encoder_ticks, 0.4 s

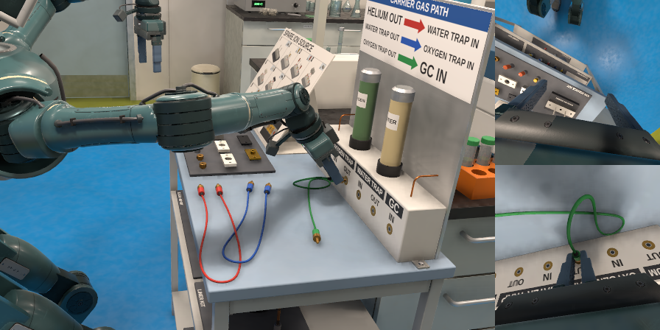R joints 108 48 -114 79 -103 59 -127, 645 -361 58, 55 -16 -82, 28 96 0, 12. L joints 133 44 -110 98 121 -97 50, 426 215 191, 1 0 -100, 0 100 0, 110. Torso joints 280. Base. Camera -18 -1112 512, 46 79 -41, 87 -48 5
3282,2598,754,2946,878,2725,601,12,3556,2551,798,3163,3421,943,2621,110,280,0,0,2048

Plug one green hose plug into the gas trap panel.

3260,2582,755,2899,862,2681,590,0,3550,2543,797,3151,3421,943,2617,110,280,0,0,2048
